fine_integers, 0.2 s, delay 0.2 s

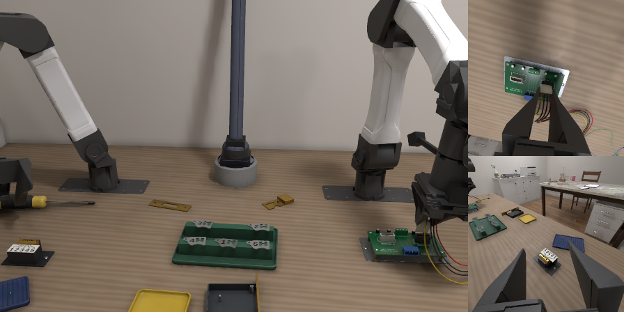R 309 -378 120, 70 67 -25, 72 -67 18, 75. L 275 350 65, -3 -8 -100, -1 100 -8, 22. Camera 1006 70 484, -92 -7 -39, -7 100 0
30856,-37757,12032,-19884,-10370,-16620,7500,27466,35030,6476,73,-31093,1223,2214

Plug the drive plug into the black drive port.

30856,-37754,12032,-19883,-10370,-16620,7500,27631,35079,6378,59,-31176,1203,1750
